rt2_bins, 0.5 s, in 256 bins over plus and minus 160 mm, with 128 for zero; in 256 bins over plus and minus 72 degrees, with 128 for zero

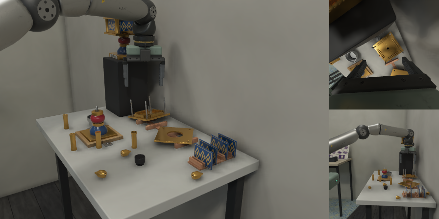R 707 214 136, -2 0 -100, 91 -42 -2, 104. Base. Camera 230 -583 357, 55 77 -32, 82 -57 1

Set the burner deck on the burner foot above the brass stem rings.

0 140 131 87 128 128 164 14 128 128 128
